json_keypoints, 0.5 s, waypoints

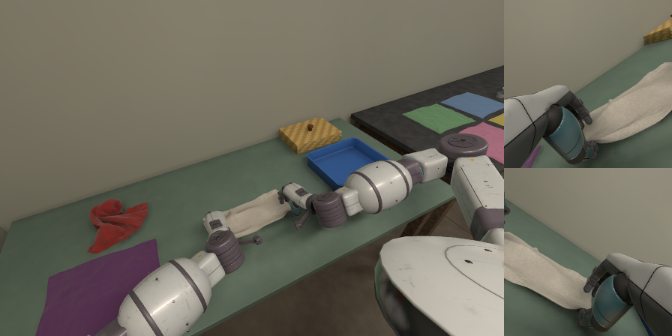R 691 -204 40, 34 -6 -94, 92 -16 35, 35, tips 21 30 153, 30 85 154, 6 86 154. L 746 74 41, 33 -5 -94, -93 16 -33, 36, tips 22 -30 153, 30 -86 155, 6 -86 154. Base. Camera 241 233 773, 64 -41 -65, -57 -82 -5
{"right": {"points": [649.9, -197.0, 152.4, 665.9, -199.4, 30.4, 716.6, -208.4, 49.6], "thumb": [21.5, 30.1, 153.2], "index": [30.2, 85.3, 154.2], "middle": [5.8, 85.9, 154.3]}, "left": {"points": [706.7, 80.0, 154.1, 720.6, 78.2, 31.7, 772.2, 69.2, 50.3], "thumb": [21.6, -29.9, 153.1], "index": [30.0, -86.2, 154.6], "middle": [5.9, -85.5, 154.1]}, "base": [0.0, 0.0, 0.000]}

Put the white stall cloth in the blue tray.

{"right": {"points": [634.3, -194.1, 190.6, 642.1, -195.5, 67.7, 694.1, -204.6, 83.4], "thumb": [21.4, 29.9, 153.2], "index": [29.7, 86.0, 154.7], "middle": [5.8, 85.6, 154.2]}, "left": {"points": [691.2, 83.3, 192.4, 696.9, 82.9, 69.3, 750.1, 73.6, 84.6], "thumb": [21.3, -30.0, 153.1], "index": [30.0, -86.9, 154.6], "middle": [6.0, -85.0, 154.2]}, "base": [0.1, -0.2, 0.000]}
